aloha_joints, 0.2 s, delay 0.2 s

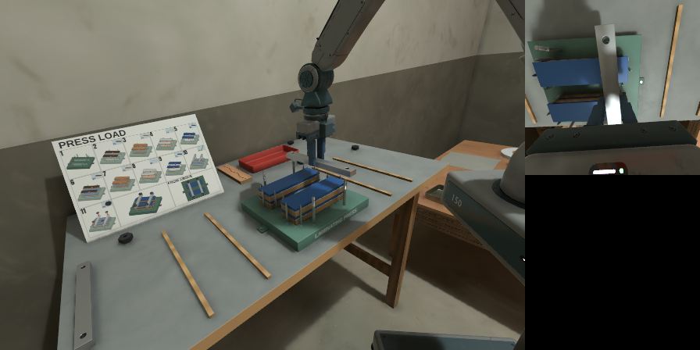R joints 16 30 -17 113 13 39 3, 461 -229 136, 0 0 -100, -70 -71 0, 26. Torso joints 585. Base. Camera 507 437 404, 16 -90 -42, -99 -13 -10
[0.286, 0.518, -0.291, 1.973, 0.230, 0.685, 0.060, 0.23, 0.585, 0.000, 0.000, 0.000]

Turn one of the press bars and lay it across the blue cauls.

[0.265, 0.524, -0.298, 1.975, 0.234, 0.684, 0.101, 0.14, 0.586, 0.000, 0.000, 0.000]
